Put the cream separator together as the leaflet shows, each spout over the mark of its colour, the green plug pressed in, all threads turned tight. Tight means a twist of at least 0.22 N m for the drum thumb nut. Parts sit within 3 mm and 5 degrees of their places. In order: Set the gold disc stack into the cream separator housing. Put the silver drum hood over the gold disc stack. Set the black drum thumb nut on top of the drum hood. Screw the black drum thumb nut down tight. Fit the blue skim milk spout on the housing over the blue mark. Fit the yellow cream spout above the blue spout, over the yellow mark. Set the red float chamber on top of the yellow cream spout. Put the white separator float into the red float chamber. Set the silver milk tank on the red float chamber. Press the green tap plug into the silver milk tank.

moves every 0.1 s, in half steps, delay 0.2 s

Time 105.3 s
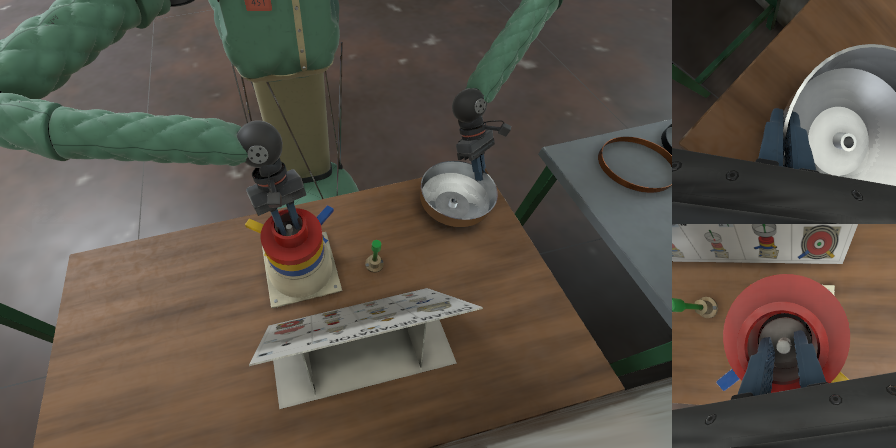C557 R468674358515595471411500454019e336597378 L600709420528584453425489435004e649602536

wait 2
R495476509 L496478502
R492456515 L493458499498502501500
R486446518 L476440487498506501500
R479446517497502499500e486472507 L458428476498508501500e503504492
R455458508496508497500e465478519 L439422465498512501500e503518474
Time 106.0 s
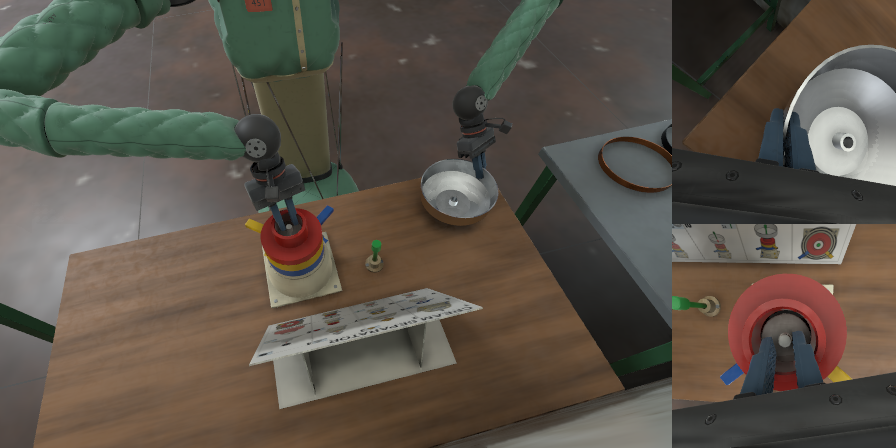C557 R467668360515595471411500454019e333594379 L599704420528584453424490436004e649600537

R428474498496512497540e441492535 L430422460498516501500e504522461
R402490489494516496540e419502549 L422422453498518501500e503526445
R389502482491518495540e414512561 L420424452496518502500
R388516478489520496540e419520563 L420430452497518504500
R393526475490522498540e424524560 L420432452499518503500
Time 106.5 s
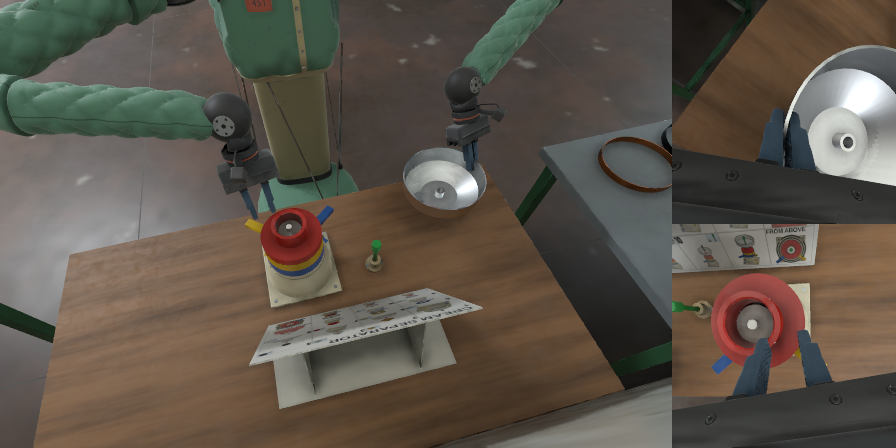C557 R449661359514593465407500463051e314591391 L582684409522584450416490447004e649605527

R396534472488524499540e434524558 L416434449498520501500
R399542468488524499536e442522554 L417440451498520501500
R397544469488524499500e443524558 L413440448499520503500
R397542469488522499500e446524559 L411440447499520503500
R400540472490520498500e455520555 L411442447496520502500
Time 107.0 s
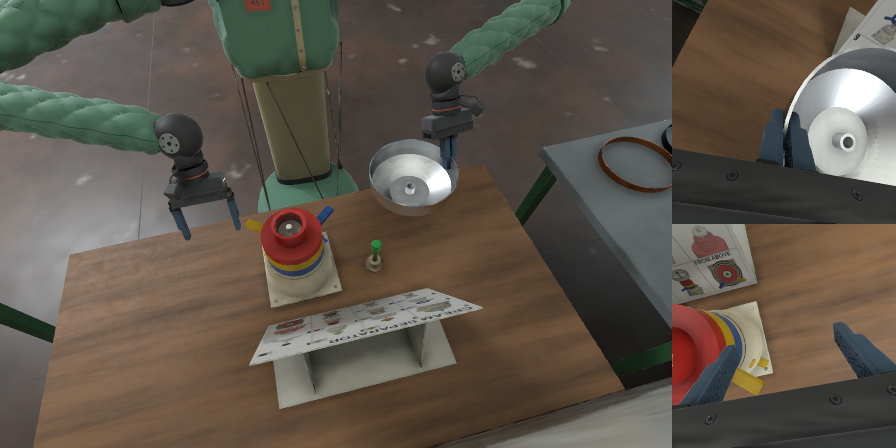C557 R421670351508588454401500484099e295598408 L560667395512584447407490464004e648613503

R405542477491518500500e460518550 L409448448496520502500
R426528484493512499500 L409452448499520503500
R449514491496508500500 L408454446499522503500
R476506496 L408458446499520503500
R493500499 L408460446499520503500
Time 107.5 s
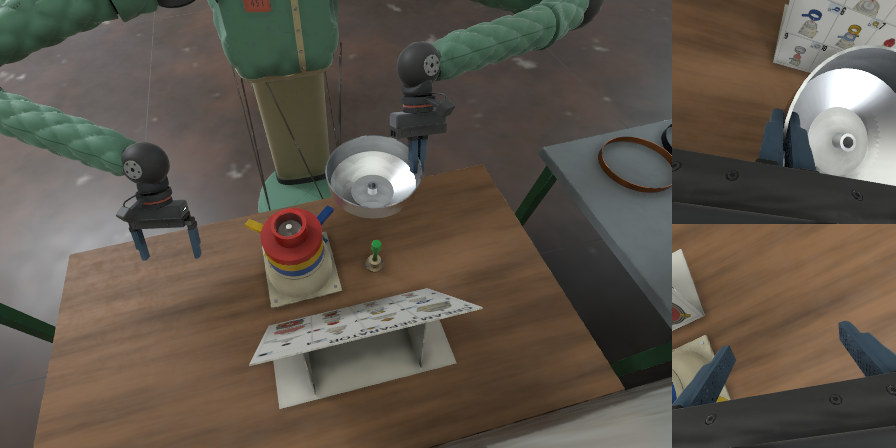C557 R397680344501585447400501499110e284601422 L535654380501584446402490482004e640618474

R501496502498500501500 L407464444499518503500e441508391
L406470447499518503500e444506400
L404476446499518503500e436508402
L406482447499516503500e432510408
L417494451499514503500e440512424
